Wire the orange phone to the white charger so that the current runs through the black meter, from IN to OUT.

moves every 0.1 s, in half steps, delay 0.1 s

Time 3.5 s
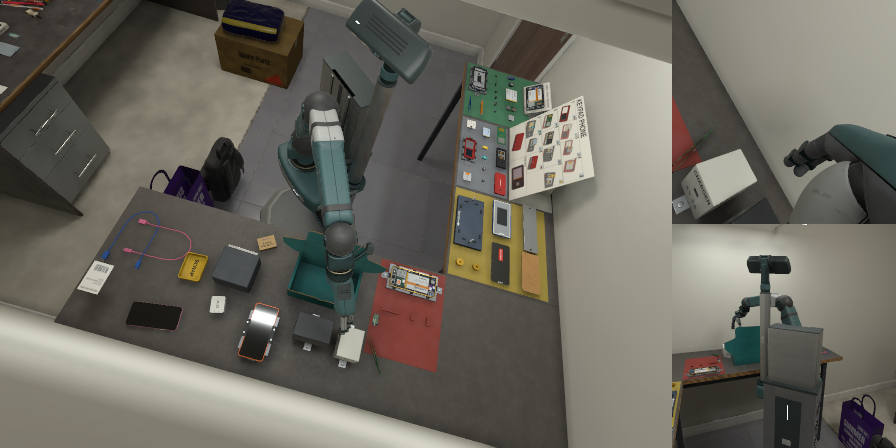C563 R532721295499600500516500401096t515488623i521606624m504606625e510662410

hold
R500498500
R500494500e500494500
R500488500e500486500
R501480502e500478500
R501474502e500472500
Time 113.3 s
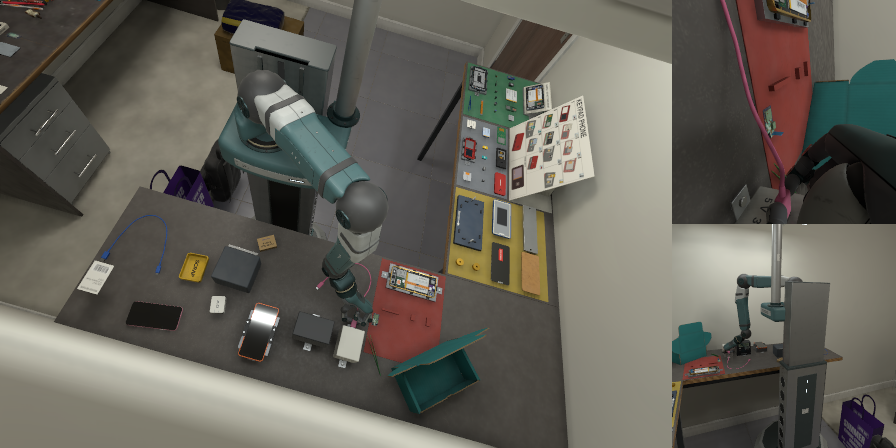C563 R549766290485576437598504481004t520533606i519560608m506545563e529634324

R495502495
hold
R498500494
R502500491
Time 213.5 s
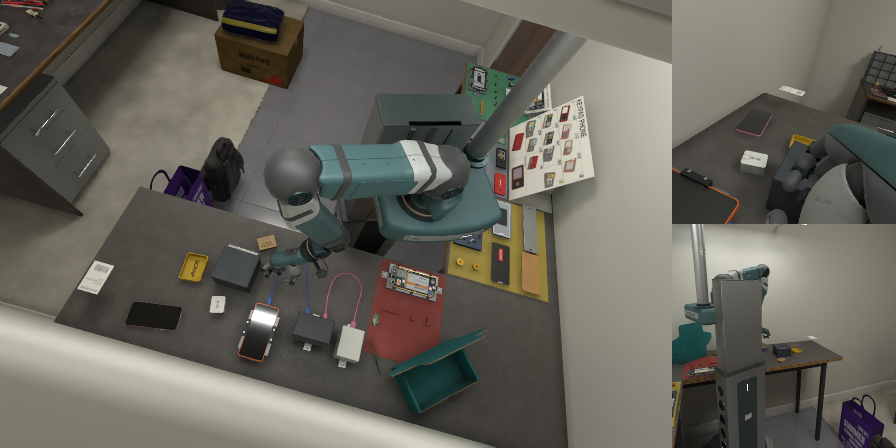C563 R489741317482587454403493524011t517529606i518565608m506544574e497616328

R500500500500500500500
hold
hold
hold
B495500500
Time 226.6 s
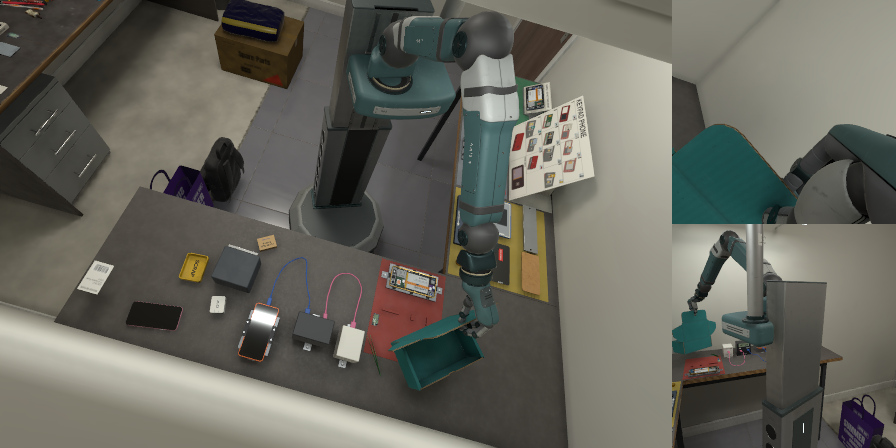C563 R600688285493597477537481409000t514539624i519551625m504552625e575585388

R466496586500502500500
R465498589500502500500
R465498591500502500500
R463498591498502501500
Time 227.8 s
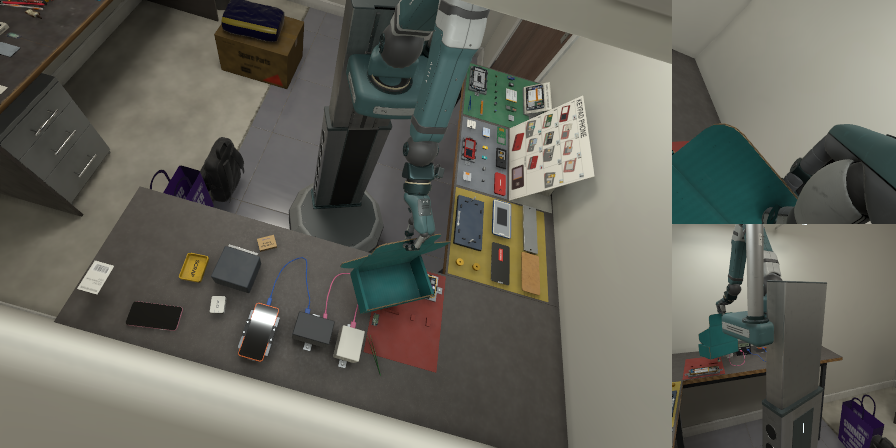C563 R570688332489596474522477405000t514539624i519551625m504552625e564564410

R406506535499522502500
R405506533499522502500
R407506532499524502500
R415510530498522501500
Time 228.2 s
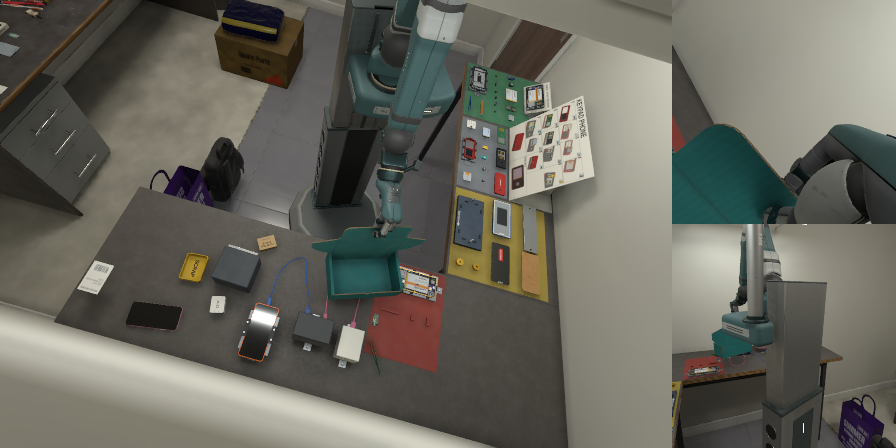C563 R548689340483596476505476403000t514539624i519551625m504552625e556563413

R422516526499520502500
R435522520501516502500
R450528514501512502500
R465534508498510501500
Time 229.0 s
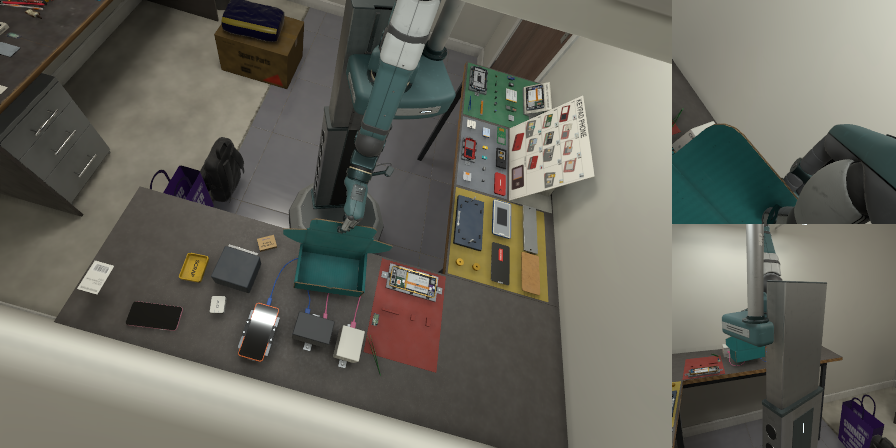C563 R532702345479595477491475404000t514539624i519551625m504552625e547571403

R499532498
R500524500
R500518500
R500514500
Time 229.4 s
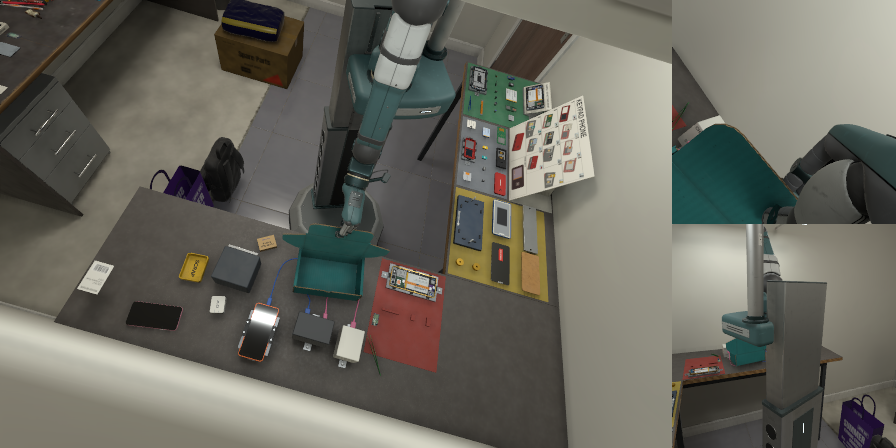C563 R532708345479595478491475404000t514539624i519551625m504552625e545576396

R500510500
R500508500
hold
R500502500
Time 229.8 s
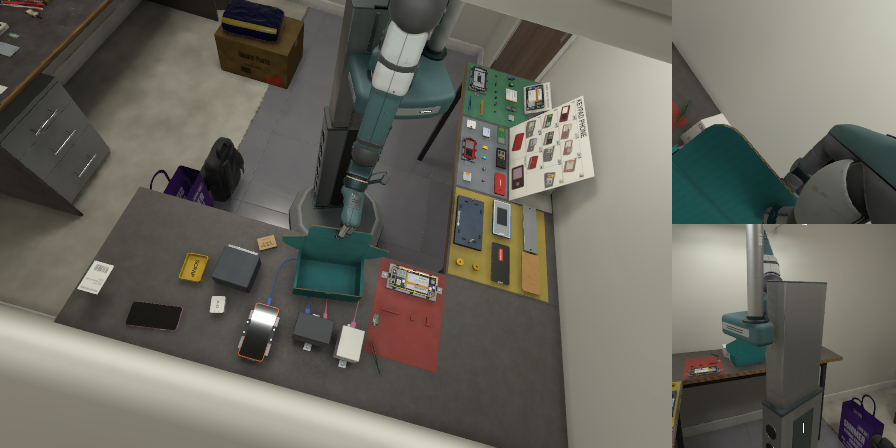C563 R532710345479595478491475404000t514539624i519551625m504552625e544579394

hold
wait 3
R500502500t502514495i500490496m500495497
Rt501505499i500497499m500498499
Rt500499500i500501500m500501500
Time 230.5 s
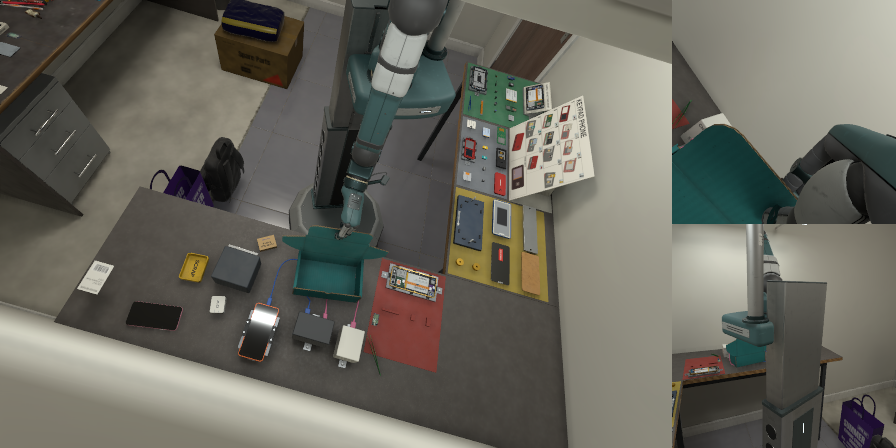C563 R532711345479595478491475404000t514539624i519551625m504552625e544579394

Rt500497500i500503500m500503500
Rt500495500i499505500m500505500
Rt501484500i500519499m500517500
Ri501517500m500515500
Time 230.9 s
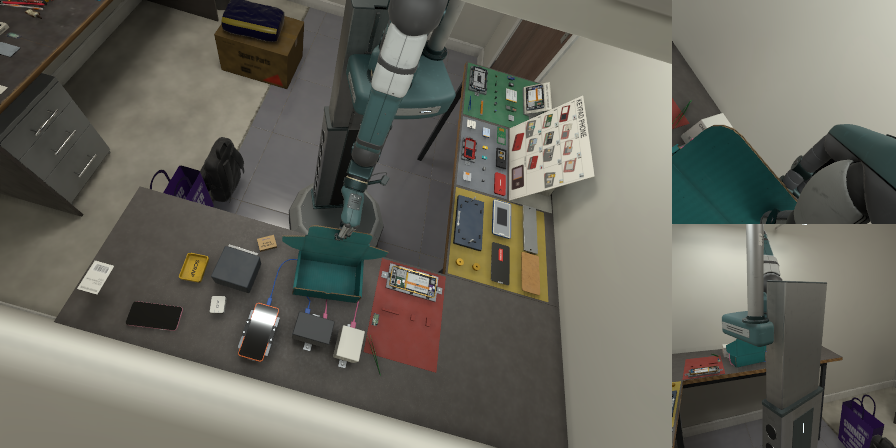C563 R532711345479595478491475404006t514534624i519555625m504556625e544579394

Rt501490500i502512500m500511500
Rm500503500
Rt500502500i501500500
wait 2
Rt500495500i500506500m500506500
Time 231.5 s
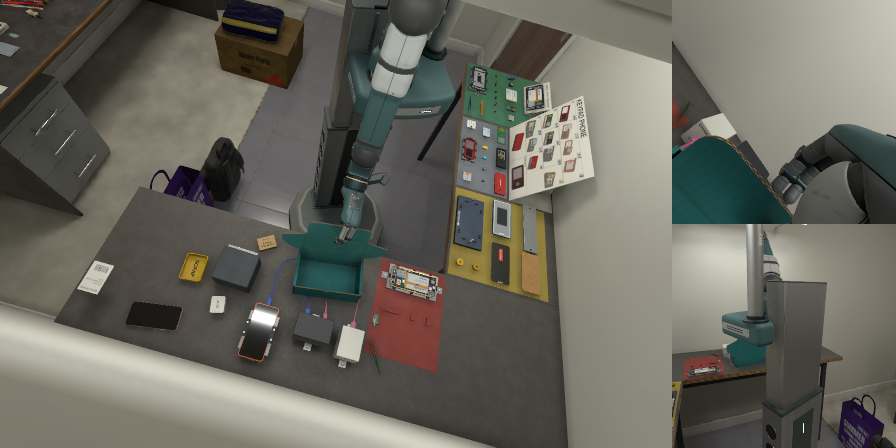C563 R532711345479595478491475404031t515523624i521569625m504569625e544579394

Rt500482500i500518500m500518500
hold
hold
hold
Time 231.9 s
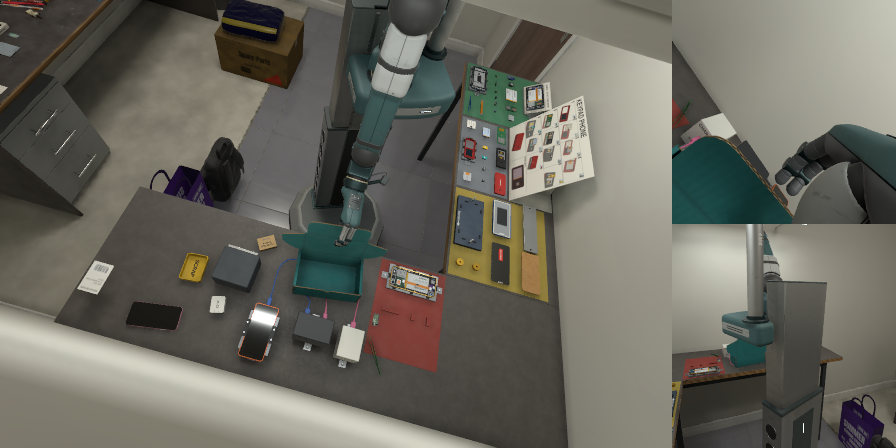C563 R532711345479595478491475404061t515509624i521585625m504585625e544579394

hold
hold
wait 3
R501490502t500498500i500502500m500502500
R501478504
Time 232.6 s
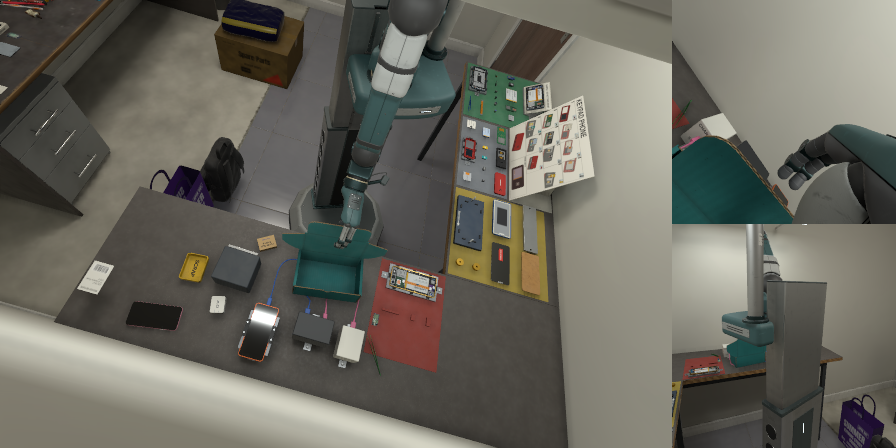C563 R532711345479595478491475404066t515506624i521587625m504587625e544579394

R502460506
R502442508
R502424508504502499500
R501410512508502498500
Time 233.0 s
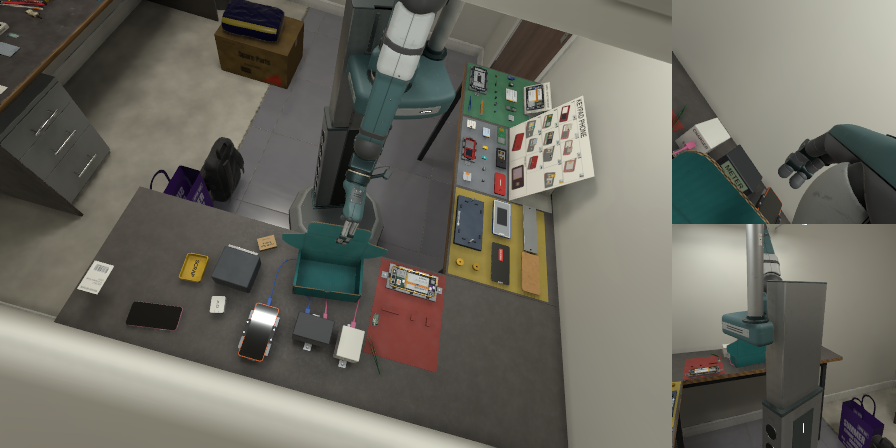C563 R532702346479595477491475404069t515504624i521589625m504589625e546572401

R501402512510500497500
R503402512512500497500
R503412510513500496500
R502426508512500497500
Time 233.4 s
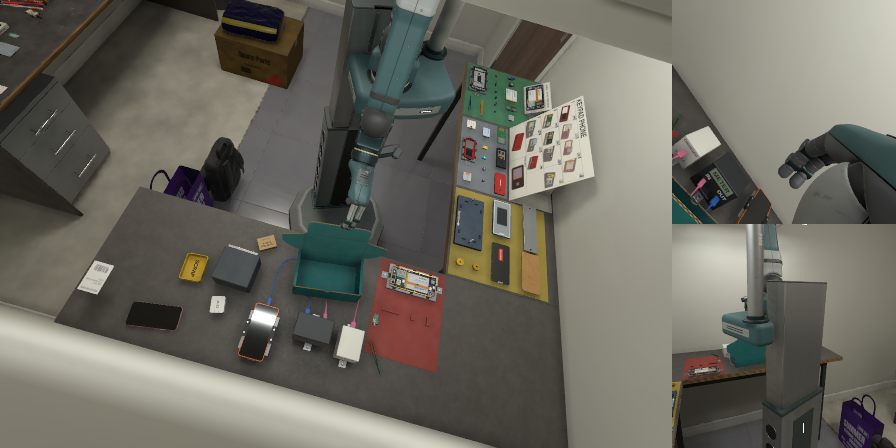C563 R532682348481597484490482402070t515504624i521589625m504589625e553558425

R501448504508500498500
R501466502506500498500
R500484500
hold
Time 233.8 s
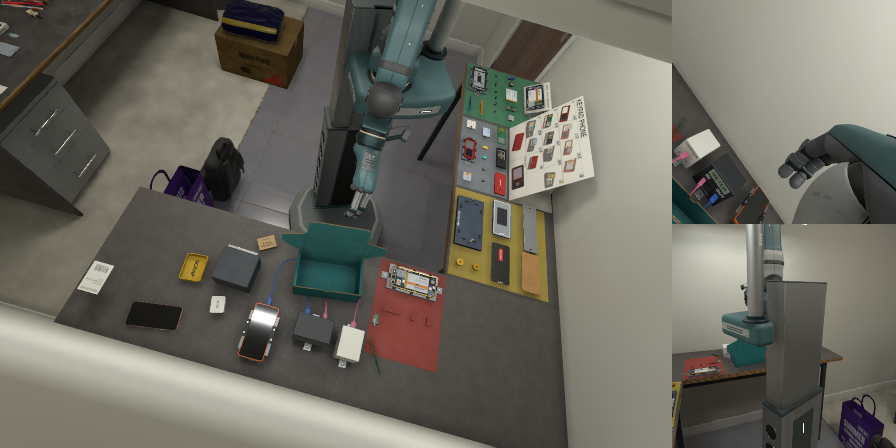C563 R533670350483598490490488401070t515504624i521589625m504589625e557554439

hold
hold
hold
hold
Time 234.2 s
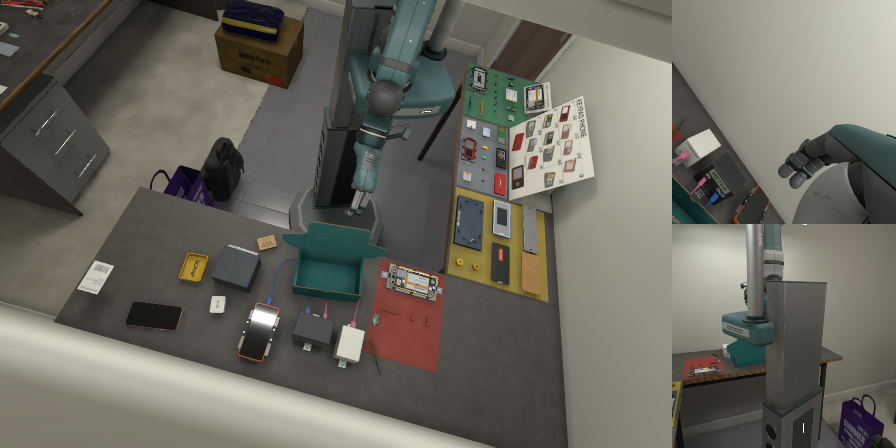C563 R533669350483598490490489401070t515504624i521589625m504589625e557554440

hold
hold
hold
hold
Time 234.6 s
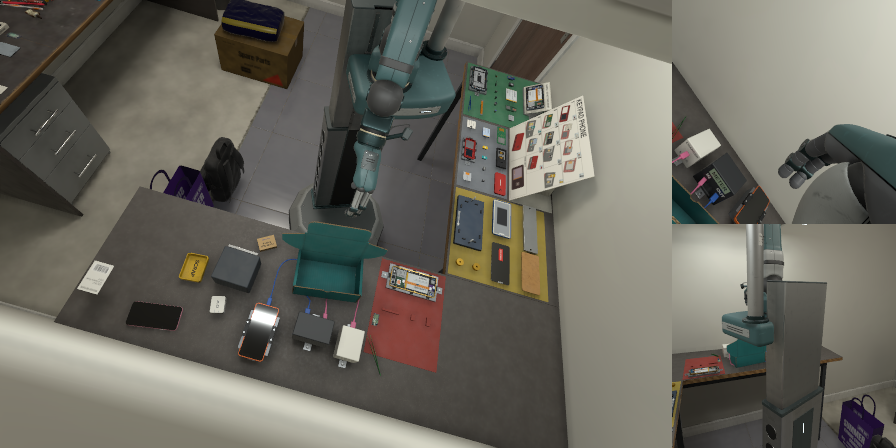C563 R533669350483598490490489401070t515504624i521589625m504589625e557554440

hold
hold
hold
hold
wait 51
done
